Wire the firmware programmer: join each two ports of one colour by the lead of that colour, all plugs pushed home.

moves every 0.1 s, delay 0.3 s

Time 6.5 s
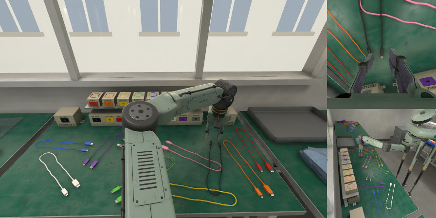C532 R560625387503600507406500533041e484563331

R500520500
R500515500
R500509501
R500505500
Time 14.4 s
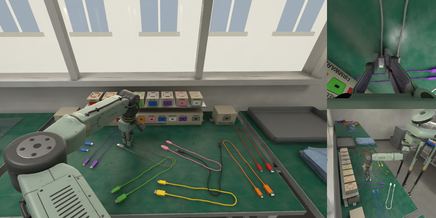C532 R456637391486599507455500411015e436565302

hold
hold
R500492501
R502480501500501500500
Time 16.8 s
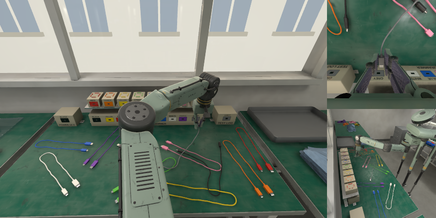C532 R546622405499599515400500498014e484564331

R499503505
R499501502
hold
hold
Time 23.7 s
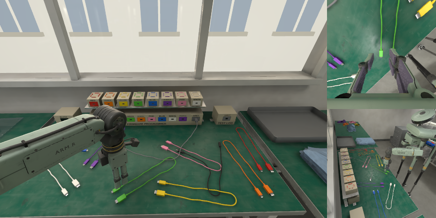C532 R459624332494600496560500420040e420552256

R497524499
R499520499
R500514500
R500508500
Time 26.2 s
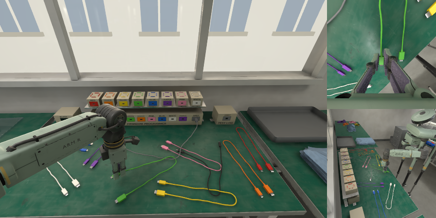C532 R457627341494600496548500413012e420555263

R496500541501527501500e509509529
R496502540501527501500e511508529
R497504540501526500500e511511528
R497508541501525500500e513512529
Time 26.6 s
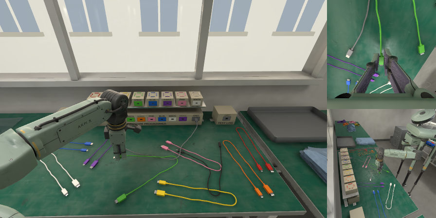C532 R456624359494600498513499401012e423559278

R496511540501523501500
R494513537501519501500
R493517534501515500500
R492520525501508500500
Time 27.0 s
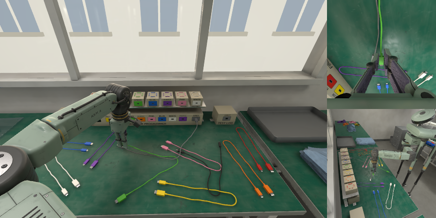C532 R454626379494600501470499405012e430565294

R492520515501503501500
R494515507
R496510503501500500511e500502501
R498505501
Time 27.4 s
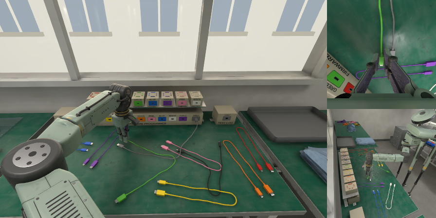C532 R451633392494600502453499412012e435572303

hold
hold
hold
hold
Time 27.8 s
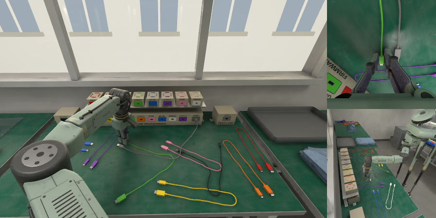C532 R450637394494600503453500412017e435573303

R500493500
R500484499500501500517
R500475494500503500500
R501471487500505500500
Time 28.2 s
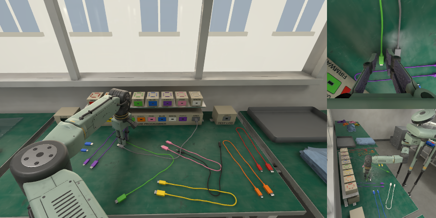C532 R450636393494600503453500412023e435572303

R503477479500504500500e490485483
R503488476500503500500e488488480
R502496480499502500500
R502499487
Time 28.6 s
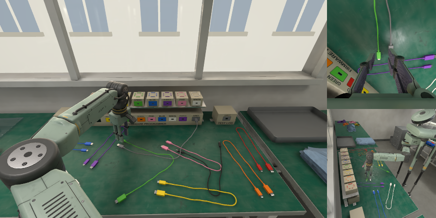C532 R450627390494600504448501414039e434568300

R502500494
hold
hold
hold
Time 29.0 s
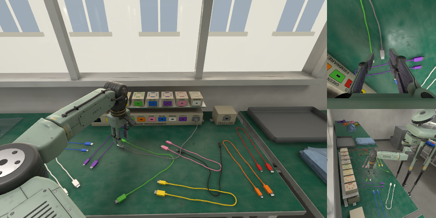C532 R451625382494600504447500415040e429565293

hold
R499508500500498500485
R499517500500495500500
R499523501500494500500
R499524501500495500500
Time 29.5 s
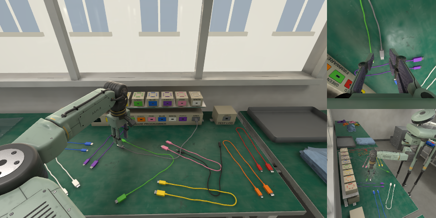C532 R451625382494600504447500415040e429565293

R499520500500497500500e499507500
R499514500
R500508500
R500504500
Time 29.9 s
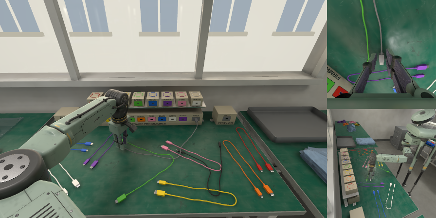C532 R451635382494600503454500411025e429570294

hold
R499501500500499500475
hold
R500501500
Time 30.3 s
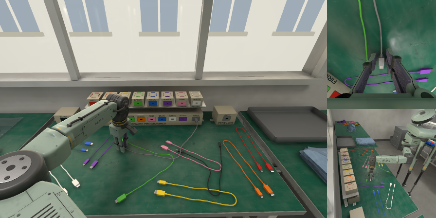C532 R451637382494600503454500411025e429571294

hold
hold
hold
hold
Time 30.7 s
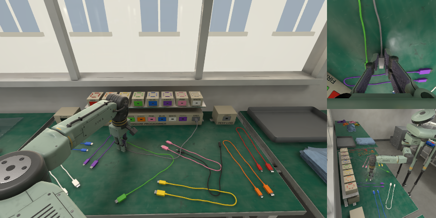C532 R450638382494600503455500411015e429571294

hold
hold
hold
R500492500
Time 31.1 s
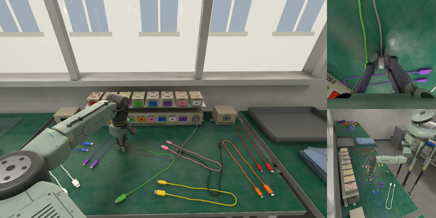C532 R451638382494600503455500411014e429571294

R503483500500501500500
R514473499500503500500
R529469498500506500500e507482505
R545473497500511500500e510481508
R556482496500515500500e512487512
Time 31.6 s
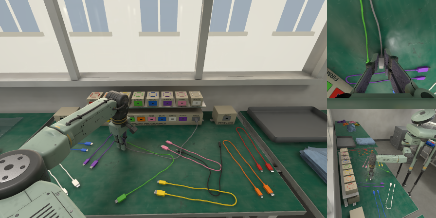C532 R452633382494600503454500411014e429568294

R558488496500517500500e513493515
R559490496500518500500e515494517
R559492495500518499500e517496519
R560493495499517499500e520497521
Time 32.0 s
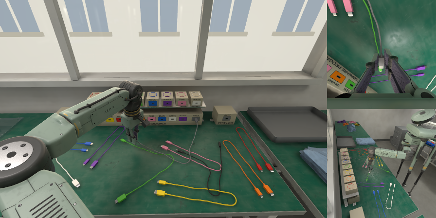C532 R469623381494600504441500419014e433563297

R555493496499514500500e521497521
R549493497500511500500e521498520
R536495498500507499500e516498514
R522497499500503499500
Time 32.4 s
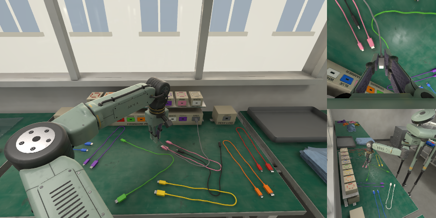C532 R495619378496600505422500438014e440560305

R509499499
hold
R500500500
hold
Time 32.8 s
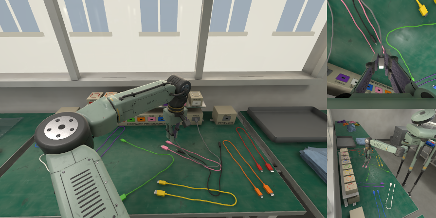C532 R511617377496600506415500447014e448559312

hold
hold
B504498500
B515493500
B529486500
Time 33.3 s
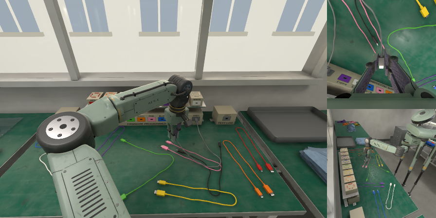C532 R512617377497600506415500447014e448559312

B540480500
B546476500
B543478500
B535482500
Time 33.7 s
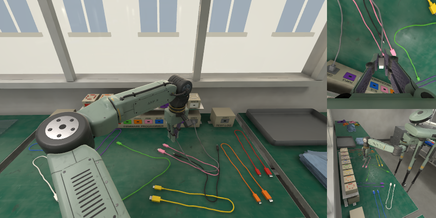C532 R512617377497600506415501447014e446560310

B521489500
hold
hold
hold
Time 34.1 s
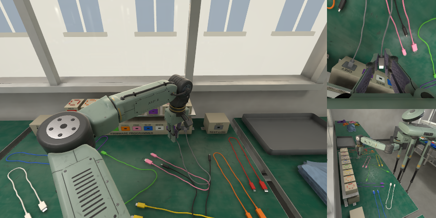C533 R512617377496600505415500447014e447559311

hold
hold
hold
hold
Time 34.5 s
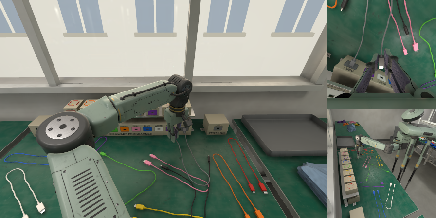C532 R512617377497600506415500447014e448559312

hold
R509500500500501500500
R520501500500503500500
R535502501500506500500
R546502502500510500500e529499520
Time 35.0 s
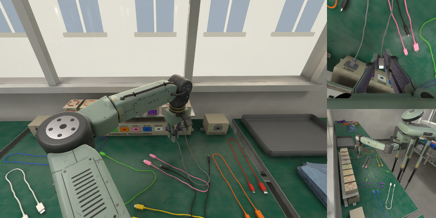C532 R512617377497600506415500447014e448559312

R556502502500515500500e537499523
R560502501501518500500e540503523
R561502501501519500500e542506522
R560503502500519500500e545506520
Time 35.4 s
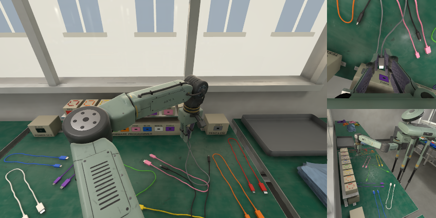C532 R532618378497600506408500461014e461560321

R560504505500518499500e548507518
R556507509501515499500e549508515
R542511517501510500500e543511511
R529515525501506500500e537512508
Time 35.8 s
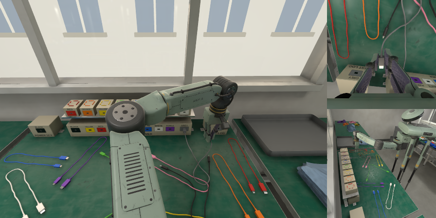C532 R559619379499600506401499488014e481563330

R514516527e525512505
R504514524e515511503
R499510517e509506502
R498506511
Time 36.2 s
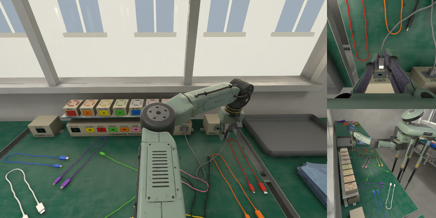C532 R573624386499600506400499499014e496566333

R499502505
hold
hold
hold
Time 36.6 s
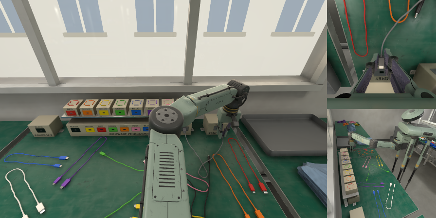C532 R573628393499600507400500499014e501569334

hold
R499499504499500499500
R499499508
R500500508
R500500507
R500500506
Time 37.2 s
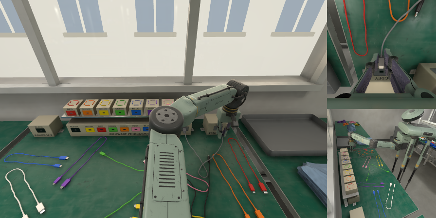C532 R573628394500600507400500499014e501570334

R500500505
R500500505
R499500506
hold
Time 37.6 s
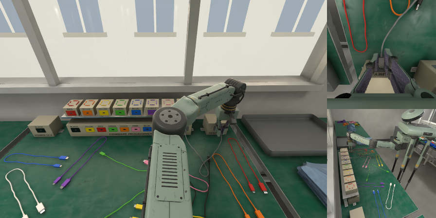C532 R573628397500600506400500499014e504570334

R500500503
hold
hold
R500500505
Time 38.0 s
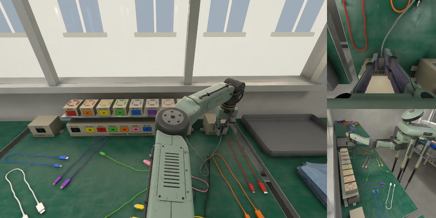C532 R572628398500600506400500499014e505571335

R500500508
R500500510
R499500511
R499500509
hold
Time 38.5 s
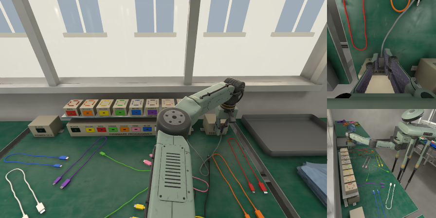C532 R573628399500600505400500499014e508571335

hold
R500500503
R500500499
hold
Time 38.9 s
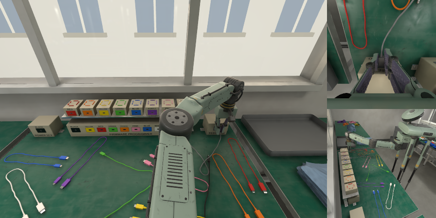C532 R573628400500600504400500498014e508572335

R499500499
hold
hold
R500500499500500501510
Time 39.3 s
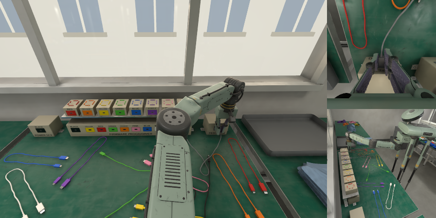C532 R573628400500600506400500499014e506571334

hold
hold
hold
hold
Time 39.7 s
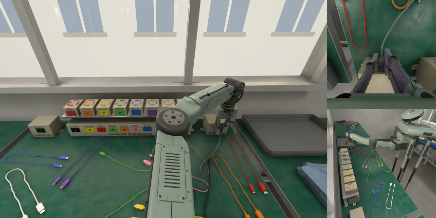C532 R573628400500600506400500499017e506571334

hold
R500494498
R500487494
R500481484e487486497
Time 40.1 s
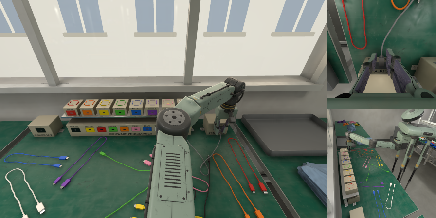C532 R572628400500600506400500499024e506571334

R500480473e480483496
R500482467e478486496
R500488466e481490497
R501494474e486493497
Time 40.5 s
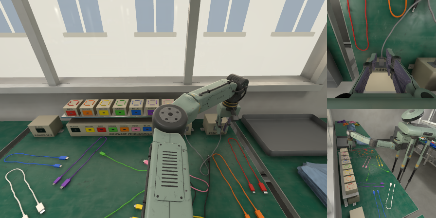C532 R573622394500600507400500499024e504568334

R500497484
R500499492
hold
hold
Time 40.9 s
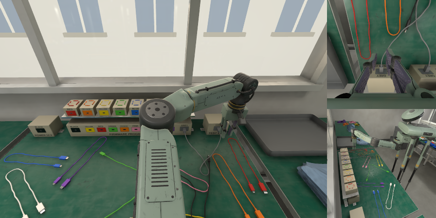C532 R573617382500600507400500499024e495563332

hold
B496499500
B487497500
B473493500
B460489499
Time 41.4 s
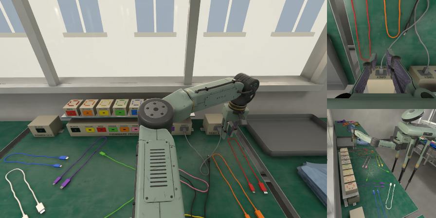C532 R573617381500600507400500499024e494563332

B451487499
B445485499
B442485499
B444485499
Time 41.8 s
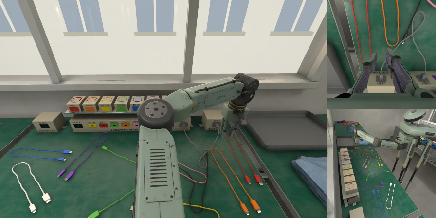C533 R573617381500600506400500499024e495563332

B449486499
B457488499
R500500500 B469492500
B482496500
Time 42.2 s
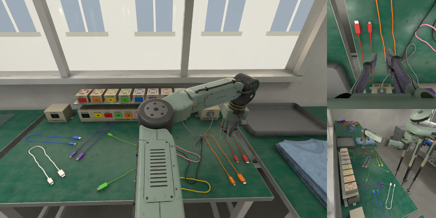C532 R573617381500600507400500499024e495563333

hold
hold
hold
hold
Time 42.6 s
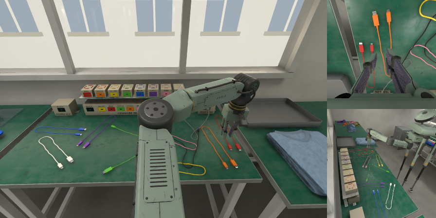C532 R573617381500600507400500499024e494563333

hold
hold
hold
R491500498500498500516
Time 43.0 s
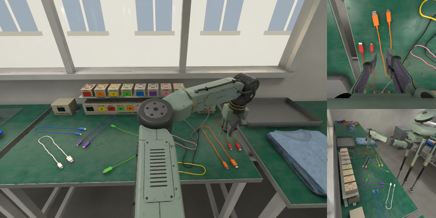C532 R573617381500600506400500499024e494563332

R480501495500495500500
R465502493500490500500
R452503490501485500500e454495488
R444503488501479500500e449492483
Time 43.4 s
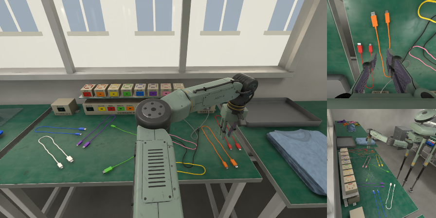C532 R570617380499600507400500497029e493562332

R441503486500474500500e449491479
R442503486500470501500
R441504487501467501500
R443504488501466501500e461493474
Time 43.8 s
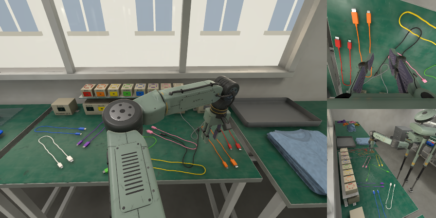C532 R549618376498600508404500471040e475560327

R444503488500465501500e466491473
R445503488500464502500e470491473
R446503488500464502500e472493473
R446503489500464502500e474493472
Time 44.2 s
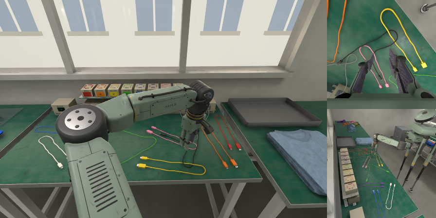C532 R524620370494600508429501429040e455558317

R446503489500465502500e476493471
R444503488500465502500e477494470
R444503488499466501500e479495470
R444504488499468501500e481496470
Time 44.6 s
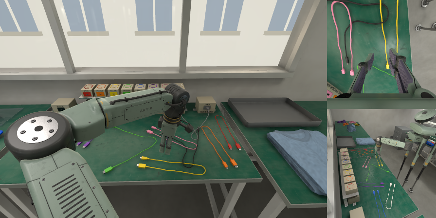C532 R500621365488599503476500403040e442554304

R443504489500470502500e483497471
R442503488500473502500e484499471
R445503488499478501500e486500473
R452503489499484501500e489501477
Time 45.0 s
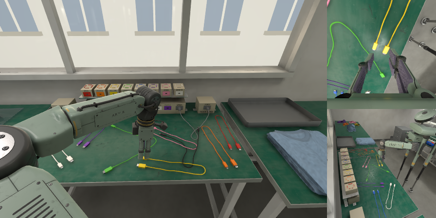C532 R475623360487599496527500404040e432552291

R460502491499489501500e492501482
R473502494500495501500e495501488
R483501497500498501500
R493500499
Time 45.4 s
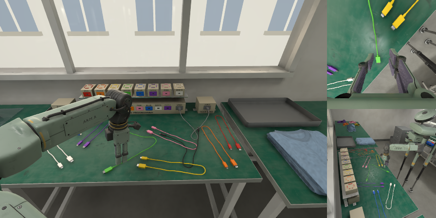C532 R453624355488599492555500416040e426552279

hold
R500500500
hold
hold
